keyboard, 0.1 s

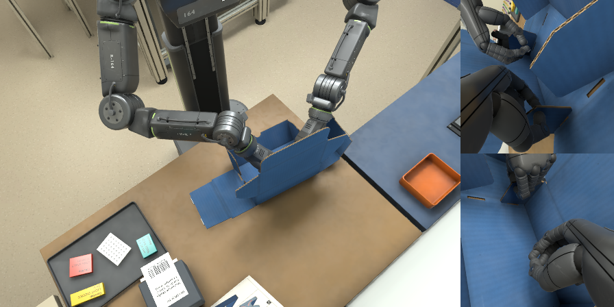R 46 887 428, 0 100 -1, 93 0 -37, 0, tips 15 43 96, 19 54 104, 5 54 101, -8 34 52, -17 33 47. L 176 894 467, 23 87 -44, 82 7 57, 0, tips 14 -31 90, 16 -43 92, 5 -38 53, -8 -35 47, -18 -35 43. Base. Camera 938, -5 88 47, 100 6 0

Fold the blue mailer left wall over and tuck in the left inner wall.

R> a2 r7 q1 l1 z31
